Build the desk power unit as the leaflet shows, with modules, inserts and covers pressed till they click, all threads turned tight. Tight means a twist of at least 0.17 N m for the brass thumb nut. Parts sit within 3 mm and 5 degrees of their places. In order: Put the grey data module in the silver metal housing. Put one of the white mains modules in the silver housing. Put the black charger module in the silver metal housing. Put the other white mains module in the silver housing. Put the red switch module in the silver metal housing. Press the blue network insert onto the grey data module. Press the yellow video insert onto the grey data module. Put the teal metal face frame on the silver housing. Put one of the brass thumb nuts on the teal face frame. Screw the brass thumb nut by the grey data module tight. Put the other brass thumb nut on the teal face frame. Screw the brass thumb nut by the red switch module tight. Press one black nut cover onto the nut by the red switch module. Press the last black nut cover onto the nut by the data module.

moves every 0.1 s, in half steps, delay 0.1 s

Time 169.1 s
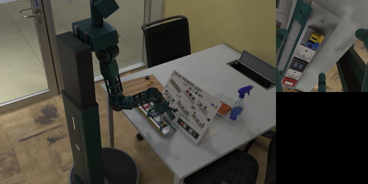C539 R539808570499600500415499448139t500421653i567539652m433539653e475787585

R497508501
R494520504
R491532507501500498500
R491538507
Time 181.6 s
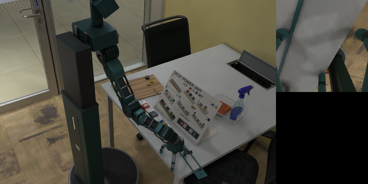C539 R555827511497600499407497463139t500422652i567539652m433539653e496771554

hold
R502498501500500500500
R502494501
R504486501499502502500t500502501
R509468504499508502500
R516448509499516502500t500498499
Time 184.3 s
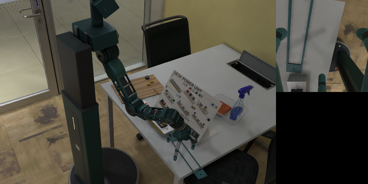C539 R562806511496599487402494482141t500421653i568539652m432539653e500770556

R516488439442446509500t500509500m504498500
R519480441442444511500t500509500i494497500m506497500
R525474448441444513500t500508500i491495500m510495500
R529470455440444515500t500506500i494497500m510494500
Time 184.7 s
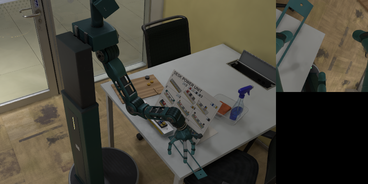C539 R566803497503585448416474452125t500431653i562536652m438536653e501770558

R534466464441442517500t500506500i492495500m509495500
R537462472443442518500t500506500m505497500
R541462480444442521500t500506500i491495500m504498500
R543462489445442523500t500506500i494497500m506497500
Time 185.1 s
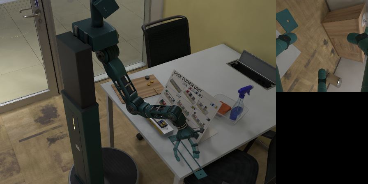C539 R574795489522558422445441441106t500438653i553531652m448530653e501772561

R546462499446444526500t500507500i491495500m509495500
R546464508446444526500t500507500i496497500m509495500
R547468517448442529500t500507500i496497500m504498500
R544472524447442530500t500507500i496497500m503498500
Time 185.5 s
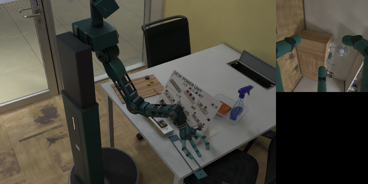C539 R584787489548533419482413454087t500447653i545526652m457525653e501772564

R542478530448444533500t500500499i493496500m506496500
R542486536450446534500t500509499i482489497m517490497
R539490542449446536500t500502500i498499500m502499500
R534498544450446538500i503502500m496502500
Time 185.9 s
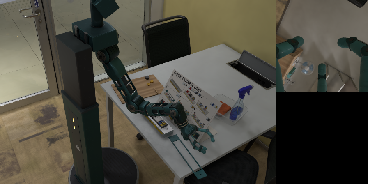C539 R594782496573519434517402491066t500454652i534520651m467519652e501773566

R529504546450446538500
R524510548451448541500
R516518547452450543500m498501500
R512524546452450543500
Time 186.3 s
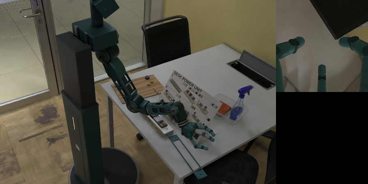C539 R600783507588523459539416537076t500453653i540523652m460523652e501774568

R504528545452450545500
R499532540453452548500
R492534536454454550500
R485536531454454550500
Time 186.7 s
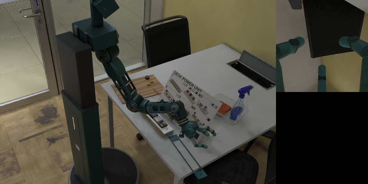C539 R600790517588543480542450576077t500453653i540523652m459523652e501775571

R478536523454456550500
R472534517453456552500
R468532511454458555500
R464530505454460555500
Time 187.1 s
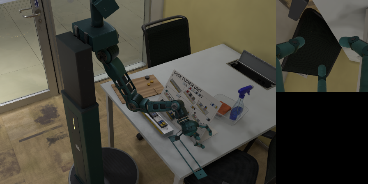C539 R595798521571569487523494597077t500453653i540523652m459523652e501776573

R460526499453462557500
R455520493453462557500
R454512486455466558500
R457512483461468555500
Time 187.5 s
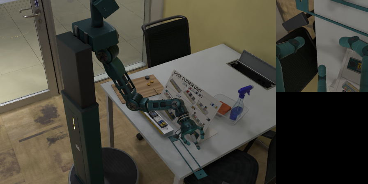C539 R585804520543587476490531595077t500453653i540523652m459523652e500777575

R467528485472476547500
R478544489484484539500
R490548494496492526500
R497540497503496514500
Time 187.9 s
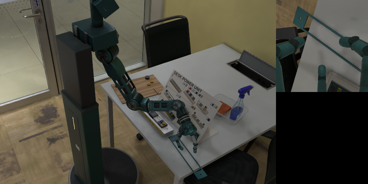C539 R578811517518592465464539585077t500453653i540523652m459523652e501777576

R498524499
hold
hold
hold
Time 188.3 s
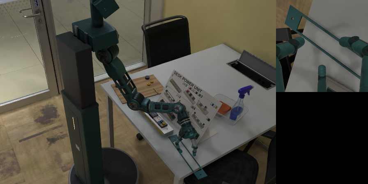C539 R578815517515593467462536585077t500453653i540523652m459523652e502776575

R501510498
R501520496499502502500
R502530494
R503536497
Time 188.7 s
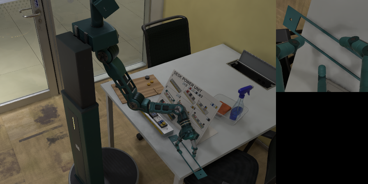C539 R578818516514593467462536585077t500453653i540523652m459523652e502776575

R501532498
R500522500
R500510500
hold
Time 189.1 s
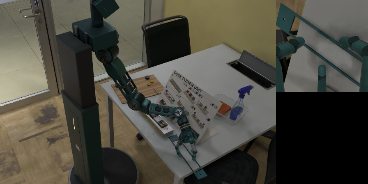C539 R578824516514593467462536585077t500453653i540523652m459523652e502775575

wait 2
R500504500
R500506500
R500506500
R500506500
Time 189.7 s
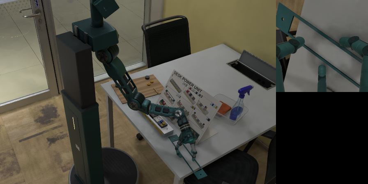C539 R578825516514593467462536585077t500453653i540523652m459523652e502775575

R500508500
R500510500
R500512500502500501500
R503502499500500500500i501500501m499501501
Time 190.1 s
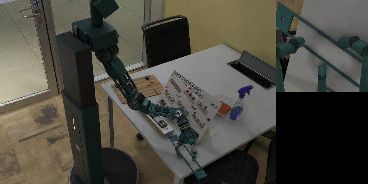C539 R579825516515593466462537585077t500453653i540523652m460523652e503775575

R500502500
R500502500
hold
hold
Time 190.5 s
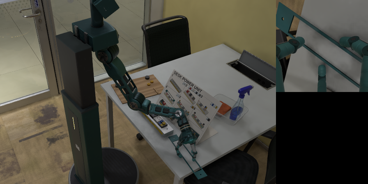C539 R579825516515593467462537585077t500453653i541524652m459523652e502775575

hold
Rt500501500
R497504501502500501500t500503500i496498500m504498500
Rt500512498i485492497m515492497
Rt500521495i474485492m526485492
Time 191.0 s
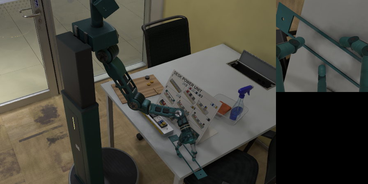C539 R579825516515593467462536585076t500454653i540523653m460523653e502775575

R500500500t500499499i501501499m499501499
R500500500t500494501i503502500m497502500
R500504500t500495501i497498499m503498499
R500506500t500510497i486492495m514492495
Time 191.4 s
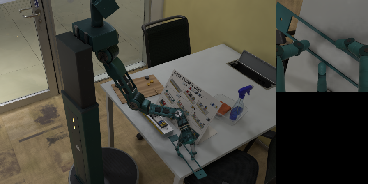C539 R578825516515593467462536585062t500461651i534520651m466520651e502776575

R500506500t500521492i474485488m526485488
R500508500t500524490i467481483m533481483
R500510500t500526486i457475470m543475470
R500512500t500510495i462478477m538478477
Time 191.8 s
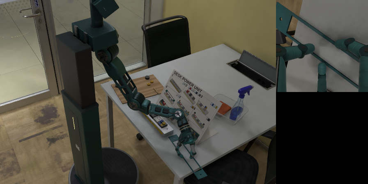C539 R578826516515593467462536585047t500479644i533519650m467519651e502775575

R500516500t500506498i457475470m543475470
Rt500500502i455474468m545474468
Rt500502500
hold
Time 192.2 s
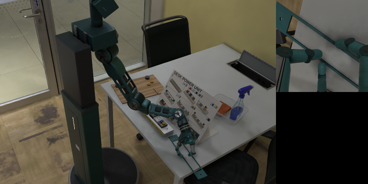C539 R578826516515593467462536585039t500493639i533519650m467519650e503775575

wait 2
R500512500
R500508500
R500504500
R500500500i455474467
R500494500m545474467
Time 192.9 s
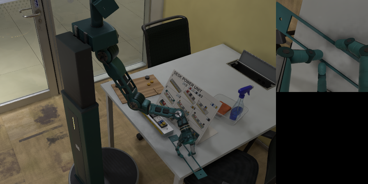C539 R578826516514593467462536585038t500493638i533519651m467519651e503775575

R500486500
R500480500
R499480502
R499488502
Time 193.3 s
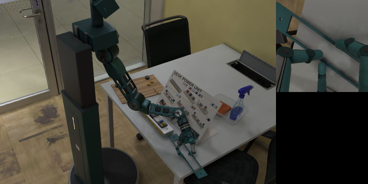C539 R578824516515593467462536585038t500493638i533519651m467519651e502776575

hold
hold
hold
R500498500
R500494500
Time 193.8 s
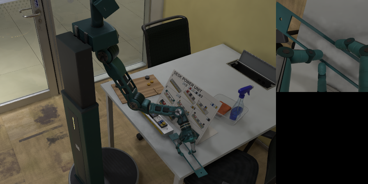C539 R578822516515593467462536585038t500493638i533519651m467519651e502776575

R500486500
R500474500
R500460500
R499446502
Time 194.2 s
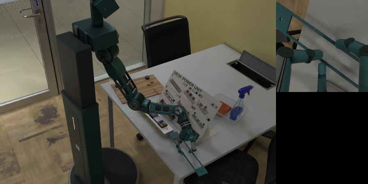C539 R578818516515593467462536585038t500493638i533519651m467519651e502775575

R493438506
R486430514503500499500
R475420531507502499500
R463410543511502500500
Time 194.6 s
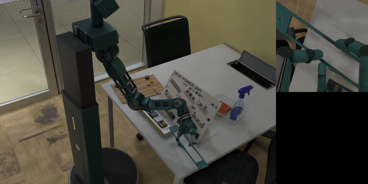C539 R576804518515594468463535586038t500493638i533519651m467519651e502775575

R456404549511502500500
R454410555511500500500
R455426564510500497500
R452452571507498499500
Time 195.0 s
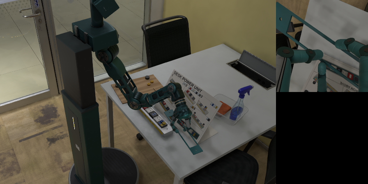C539 R567785529517595475464529588038t500493638i533519651m467519651e502776577

R450486586503496499500
R449512596499494497500
R449526600497494497500
R446530601495494496500
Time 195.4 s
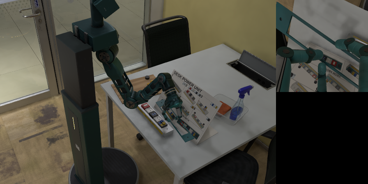C539 R557783548520595476461530587038t500493638i533519651m467519651e496780584

R446532601495494496500
R449534600494494498500
R449534600494494498500
R450534598495494496500
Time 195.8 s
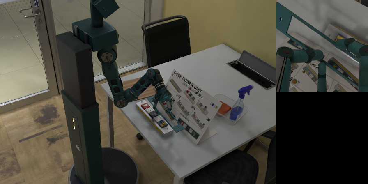C539 R546790569524593473458535584038t500493638i533519651m467519651e479786593

R451534595495494496500
R456540583496494500500
R470556559497494507500
R484566535499496513500
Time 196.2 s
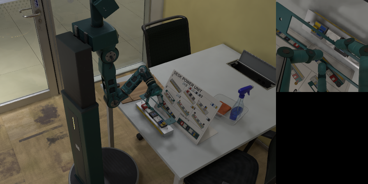C539 R536797587527592470455539580038t500493638i533519651m467519651e465788594

R494560515499500513500
R498544506501500509500
R499522502
R498506499501500503500
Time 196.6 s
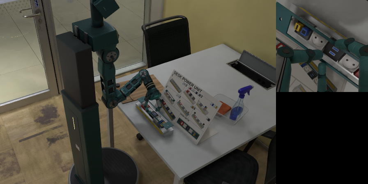C539 R535809590520593470452536580038t500493638i533519651m467519651e462788592

hold
hold
hold
hold
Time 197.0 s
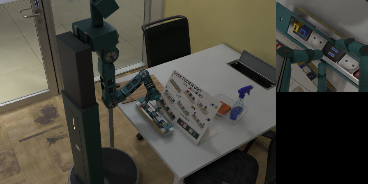C539 R534809590519593470452536580038t500493638i533519651m467519651e462788592

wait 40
R500500500
R500504500
R500508500
R500512500
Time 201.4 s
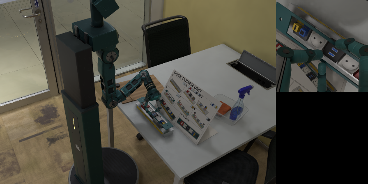C539 R534809590520593470452536580038t500493638i533519651m467519651e462788592

R500516500501500498500
R500514500
R500510500
hold
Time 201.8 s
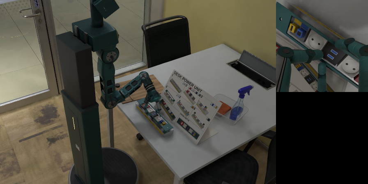C539 R535812590520593470452536580038t500493638i533519651m467519651e460788592

hold
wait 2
R500500500502500501500
R500502500
R500504500
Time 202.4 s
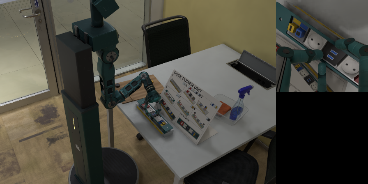C539 R535813590520594471452535580038t500493638i533519651m467519651e460788591

R500508500
R500512500
R500500500
Ri455474468
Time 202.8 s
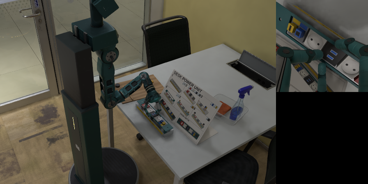C539 R534813590520594471452535580038t500493638i533519650m467519651e460788591

hold
hold
hold
hold
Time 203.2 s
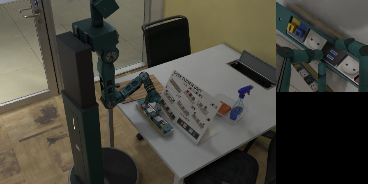C539 R535813590520594471452535580038t500493638i533519650m467519651e460788591

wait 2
R501496498
R501492498
R500490500
R500490500
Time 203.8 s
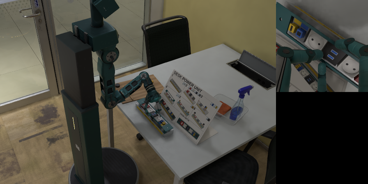C539 R535812590520594471452535580038t500493638i533519650m467519651e460788591

R500488500
R500488500
R500490500
R500492500
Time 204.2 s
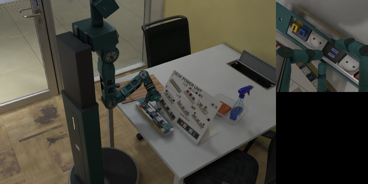C539 R535810590520594471452535580038t500493638i533519650m467519651e461788592

R500494500
hold
hold
hold
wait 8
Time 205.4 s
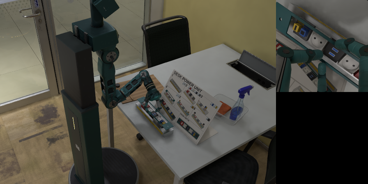C539 R535809590520594471452535580038t500493638i533519650m467519651e462788592

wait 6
R499504502
R499508502
R497512501499502502500
R497514501
R500512500
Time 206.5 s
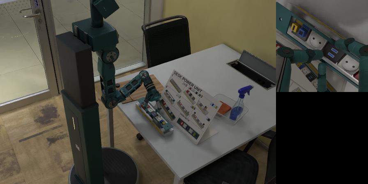C539 R534811590519594471452535580038t500493638i533519650m467519651e461788592

R500508500
hold
hold
R500500500
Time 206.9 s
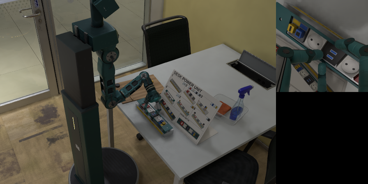C539 R534813590519594470452535581038t500493638i533519650m467519651e461788592

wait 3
R500500500501498498500
R500504500
R500506500
R500508500
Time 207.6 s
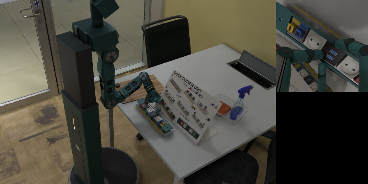C539 R534813590520594471452535580038t500493638i533519650m467519651e460788591

R500510500
R500510500
R500510500
R500510500
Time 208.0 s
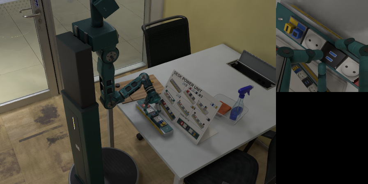C539 R534815590520594471452535580038t500493638i533519650m467519651e459788591

R500510500
R500508500
hold
hold
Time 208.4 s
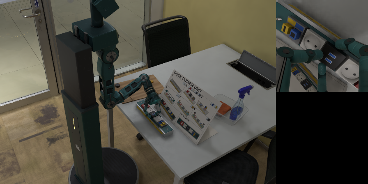C539 R534817590520594471452535580038t500493638i533519650m467519651e459788591

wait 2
R500500500t500497502i458476473m542476472
R500498500t500481509i476486490m524486490
Rt500462514i502501501m498501501
R500496500t500460511i513507502m487507502
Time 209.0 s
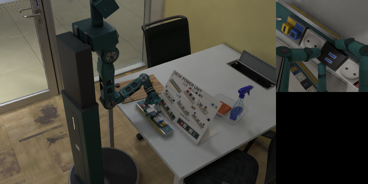C539 R534817590520594471452535580045t500482644i533519651m467519651e459788591

R500488500i515509502m485509502
R500478500m488507501
R500460500t500496500i505503500m496502500
R500446500i500500499
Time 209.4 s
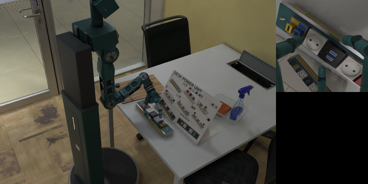C539 R534813590520594471452535580089t500449652i546527653m454527653e460788591

R500446500i499499500
R500458500
R500476500
hold
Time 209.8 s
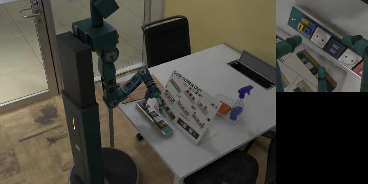C539 R534803590520594471452535580089t500448652i546526652m454526653e464788593

hold
R500500500
R499498504498498499500t500503500i498499500m502499500
R490494520497486497500t500505500i496498500m504498500
R479490541495472491500t500505500i494496500m506496500
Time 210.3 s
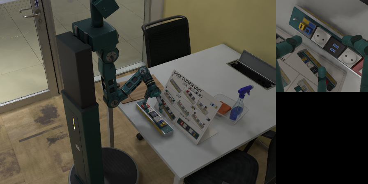C539 R534802591521593470451536579087t500449652i545526653m455526653e464788594

R463482565493452491500t500505500i496498500m504498500
R453476585492438493500t500507496i494497497m506497497
R449474594491432507500t500508494m506497496
R451474595487432523500t500506494i494497493m506497493
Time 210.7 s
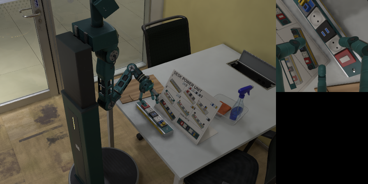C539 R526798606536590476428543554071t500457650i538522651m462522651e456788587

R459476591484438535500t500505494i492495488m508495488
R470480591487444538500t500505493i490494488m505497491
R484490595500458522500t500511491i491495492m508496492
R497502598516474502500i497498496m504498496
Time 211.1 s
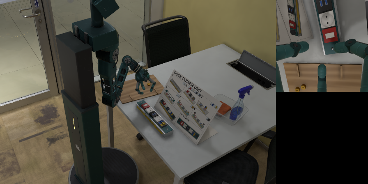C539 R518794625525595480405528514051t500465642i528516639m470517640e462788594

R508510603532488491500i498499498
R518514606539494488500i498499499m503499499
R521518608537496493500t500498504i495497498m505497498
R522520610532496502500t500504501i484491491m516491491
